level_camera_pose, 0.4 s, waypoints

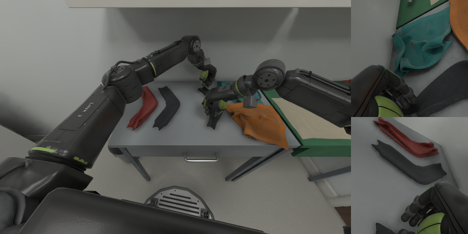R 148 361 325, 0 100 1, -87 0 50, 11, tips 15 34 124, 21 60 126, 4 60 125, -12 61 122, -28 63 109. L 157 364 525, 0 100 0, -92 0 -39, 13, tips 15 -33 124, 21 -61 126, 4 -61 125, -13 -62 121, -28 -64 109. Base. Head 10 50. Camera 1191, 0 77 64, 100 0 0
R537590331500600501413500550011t500500500i500500500m500500500r500500500l500500500 L539591381500600500408500461013t500500500i500500500m500500500r500500500l500500500 B500500500 E500500

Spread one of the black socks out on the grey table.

R539591331500600501413500550031t500490500i500510499m500510500r500509500l500510500 L541591381500600500408500461033t500510500i500490500m500491500r500490500l500490500
